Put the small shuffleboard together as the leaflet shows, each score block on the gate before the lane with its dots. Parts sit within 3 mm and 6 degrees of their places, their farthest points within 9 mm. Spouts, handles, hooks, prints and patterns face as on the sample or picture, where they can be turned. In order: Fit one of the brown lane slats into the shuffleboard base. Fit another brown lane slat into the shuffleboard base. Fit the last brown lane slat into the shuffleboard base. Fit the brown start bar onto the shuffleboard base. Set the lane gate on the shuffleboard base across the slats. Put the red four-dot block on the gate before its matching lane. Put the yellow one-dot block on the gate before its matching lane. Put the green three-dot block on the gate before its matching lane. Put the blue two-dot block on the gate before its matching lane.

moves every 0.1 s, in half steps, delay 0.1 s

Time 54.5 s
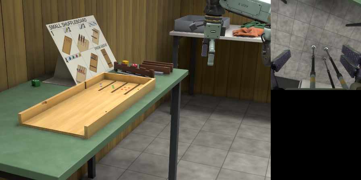C517 R570584611497600504509496600120e639545551

hold
B504499498
B513497492
B525495485
B537492478
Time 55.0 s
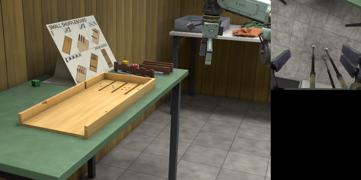C517 R565583615497600504511496599120e632545555

B547489472
B555487467
B560486463
B561485462
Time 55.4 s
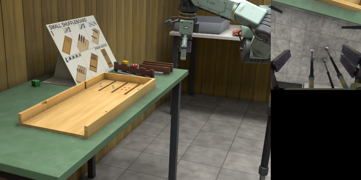C517 R543584638497600504521496598120e604545571

B561485463
B559486465
B554488468
B544490473
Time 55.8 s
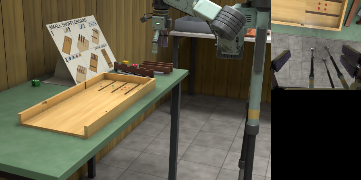C517 R520584665498600504531497595120e574545592

B533492479
B522495486
B511498493
hold
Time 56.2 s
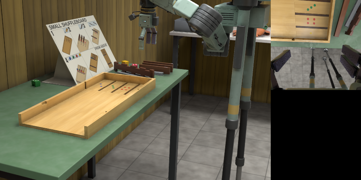C517 R512584677498600504535497593120e563545601

hold
hold
hold
hold
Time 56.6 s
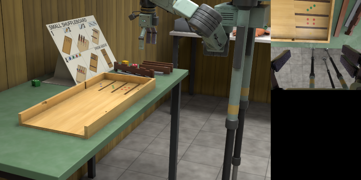C517 R513584677498600504535497593120e563545601

hold
R501502513501500503460
R504506531502500504460
R510510556503500507460
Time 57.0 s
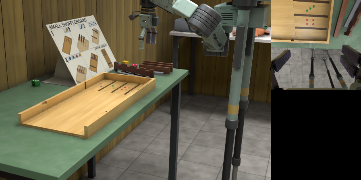C517 R513584680496600505536496593116e562544602

R513512577503502511460e455492523
R514514591501502513460e431500530
R516516599504502512460e419506539
R516516599506502513460e415506548
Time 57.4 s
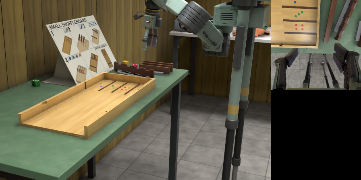C517 R516587696489599506537498593086e553543606

R516516599506502513460e407512558
R517516598506500513460e404514570
R516516599505500515500e411504581
R514516598505502515500e420500589
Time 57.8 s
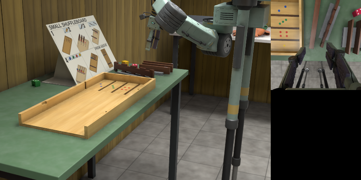C517 R520590717480597510537499593050e533545619

R516518599506502513500e424504599
R516520599506502513500e426512607
R515520597504502512500e440506611
R516524599504502512500e444514619
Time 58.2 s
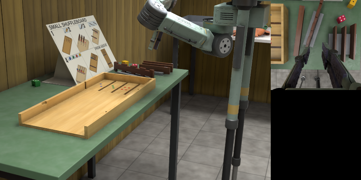C517 R524595741469594513539500592032e514545648

R514528591506502513500e461510610
R512534578504502512500e475502593
R507536556504500509500
R502532530
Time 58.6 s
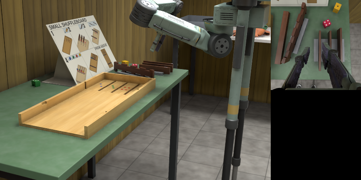C517 R526601757462591516539501592032e508546665

R501524510
R500512500
hold
R498500499
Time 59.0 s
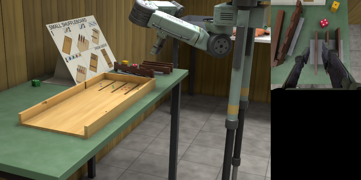C517 R527605759461591516539500592032e507547670

hold
R500502500
R500516500
R500532500
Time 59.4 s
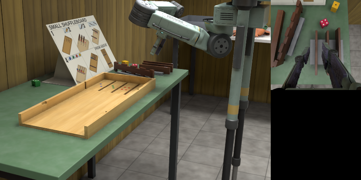C517 R527607759461591517539500592032e507547670

R500550500
R500562500500502500500
R501564498
R501556498
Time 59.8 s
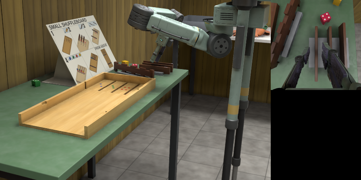C517 R527619759461591517540500592032e505552672

R502540501
R502524501500500500467
R500512500
R498506499
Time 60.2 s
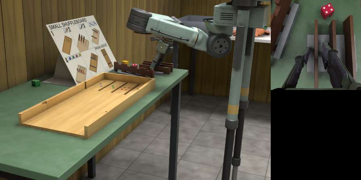C517 R527625759461591517540500592031e504554673

hold
hold
hold
hold
